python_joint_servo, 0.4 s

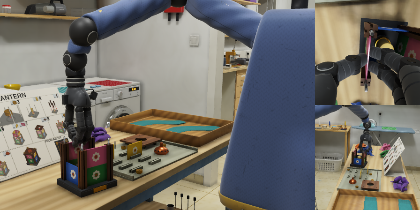R joints 117 7 -115 100 -62 25 10, 702 127 145, -5 3 -100, -99 14 5, 0, tips 0 -10 176, 15 10 177, -15 10 178. Torso joints 626. Camera -242 975 506, 58 -79 -19, -80 -59 2
arm.servo_j([2.045, 0.124, -2.011, 1.740, -1.087, 0.441, 0.183])
arm.gripper.move(0.000)
arm.move_thumb(0.000, -0.010, 0.176)
arm.move_index(0.015, 0.010, 0.177)
arm.move_middle(-0.015, 0.010, 0.178)
torso.move(0.626)

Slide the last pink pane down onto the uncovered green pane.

arm.servo_j([2.043, 0.124, -2.011, 1.741, -1.086, 0.438, 0.184])
arm.gripper.move(0.003)
arm.move_thumb(0.000, -0.013, 0.176)
arm.move_index(0.015, 0.013, 0.177)
arm.move_middle(-0.015, 0.013, 0.178)
